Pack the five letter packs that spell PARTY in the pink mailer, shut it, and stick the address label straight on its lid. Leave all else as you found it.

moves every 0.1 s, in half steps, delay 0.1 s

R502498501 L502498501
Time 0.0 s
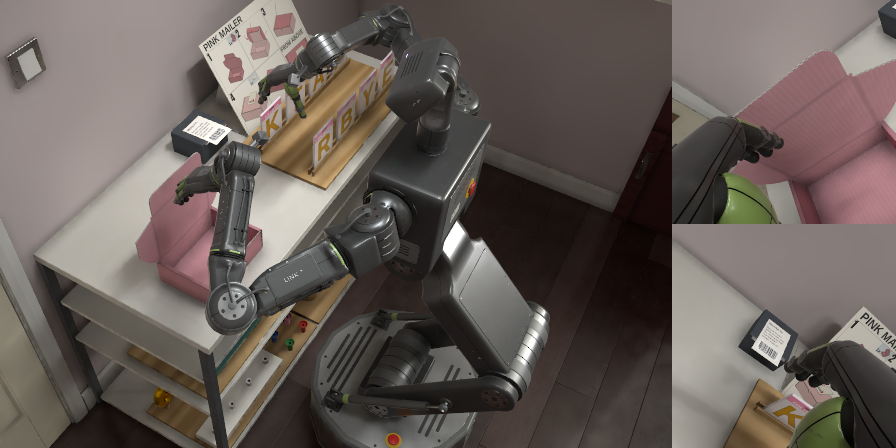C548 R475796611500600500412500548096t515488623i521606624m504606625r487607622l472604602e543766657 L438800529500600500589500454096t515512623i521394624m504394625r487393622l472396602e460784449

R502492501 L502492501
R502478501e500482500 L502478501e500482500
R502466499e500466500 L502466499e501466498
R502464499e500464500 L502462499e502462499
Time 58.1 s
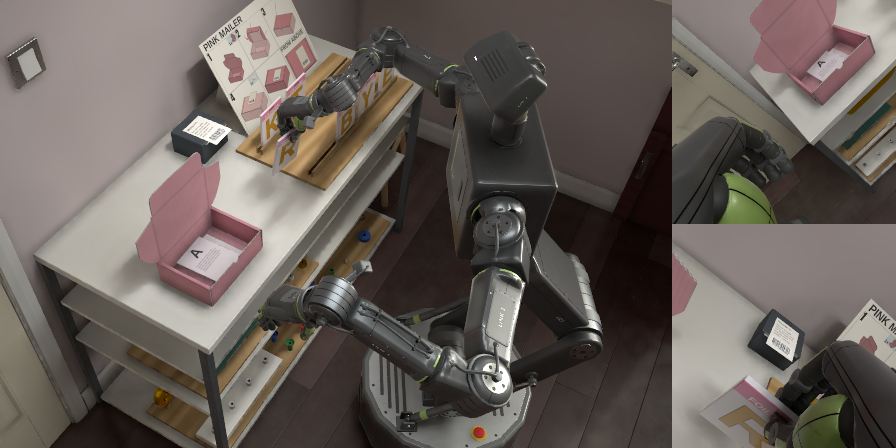C548 R476813597484598509414482548002t516536624i521554626m504553624r488551621l473550609e534781647 L489790443500600500576500435039t515480624i521426625m504426626r488425622l473423609e569775406

R439506412506498514500e432510414
R441506413506500514500e439504412
R441506413506500514500e446502410
R443510412507500512500e453506406
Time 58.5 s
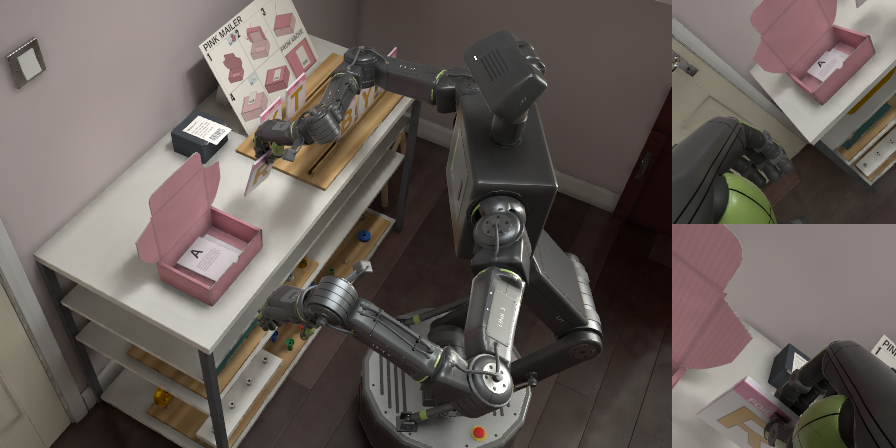C548 R462814577474596514417471547002t515536624i521553626m504553625r487552622l473551609e520782628 L489790443500600500576500435039t515480624i521426625m504426626r488425622l473423609e570775406

R443510412507500512500e461506402
R443510412507500512500e469504403
R445512412505500512500e475504396
R446514410505498512500e483506392
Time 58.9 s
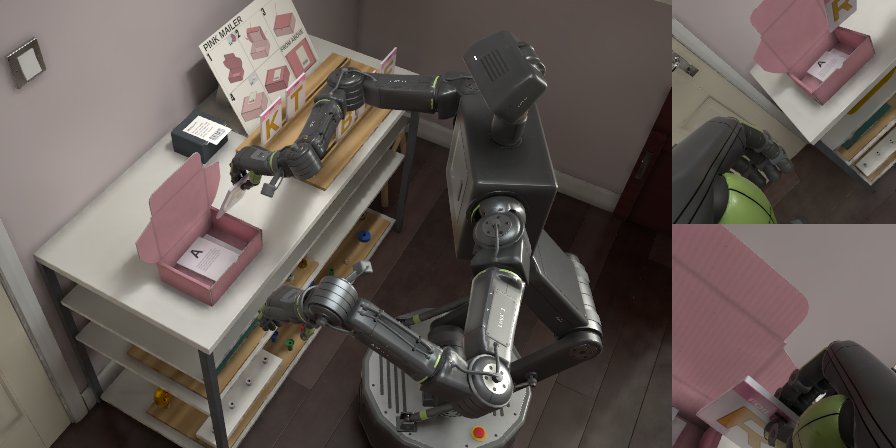C548 R449817557467592519420461545002t515536624i521553626m504553625r487552622l473551609e513783605 L489790443500600500576500435039t515480624i521426625m504426626r488425622l473423609e569775406

R444514410505498512500e491504386
R448514417505500512500
R471506451
R491500487
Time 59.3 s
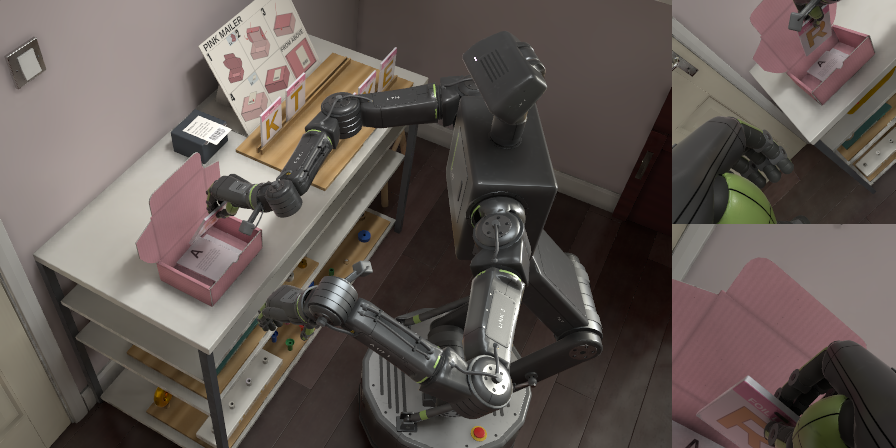C548 R437820538460589523423454543002t515536624i521553626m504553625r487552622l473551609e513784584 L489790443500600500576500435039t515480624i521426625m504426626r488425622l473423609e569775406

R500498506
hold
hold
hold
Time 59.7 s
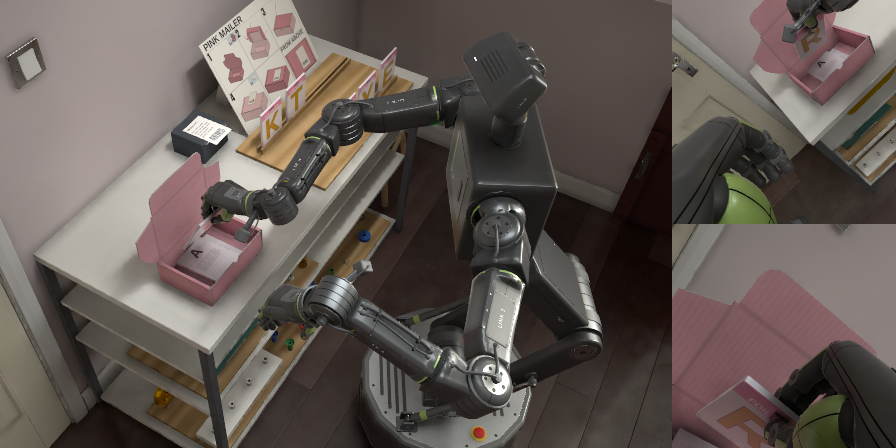C548 R437820538459588522423453543002t515536624i521553626m504553625r487552622l473551609e512784584 L489790444500600500576500435039t515480624i521426625m504426626r488425622l473423609e569775406

R493530504506496502500t499511496m501496498r501499500l500501500
R484562510511492505500
R483574514513492506500
R483566514513492504500t499509498i499494498m500497499
